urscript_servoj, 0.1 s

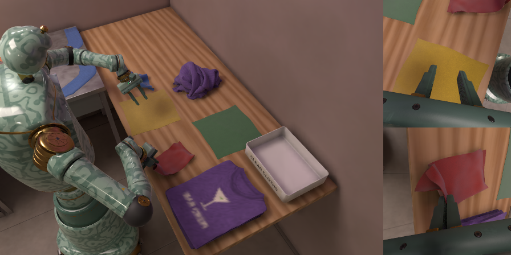R joints 64 57 -97 137 50 -85 8, 367 -186 884, 46 13 -88, 84 26 47, 3. L joints 43 50 -50 121 86 -80 -6, 437 142 941, 27 -48 -84, -96 -14 -22, 38. Torso joints 358. Base. Camera 207 -928 1984, 27 59 -77, 89 -45 -3
servoj([1.1131, 1.0021, -1.6915, 2.3918, 0.8704, -1.4846, 0.1446]) # right
rq_move(249) # right
servoj([0.7522, 0.8708, -0.8811, 2.1137, 1.4969, -1.4020, -0.1007]) # left
rq_move(166) # left
set_torso([0.358])
set_base([0.000, 0.000, 0.0000])

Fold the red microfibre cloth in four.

servoj([1.2271, 0.9321, -1.6584, 2.3050, 1.1980, -1.5473, 0.0853]) # right
rq_move(255) # right
servoj([0.7522, 0.8710, -0.8808, 2.1131, 1.4979, -1.4014, -0.1019]) # left
set_base([0.000, 0.000, -0.0001])
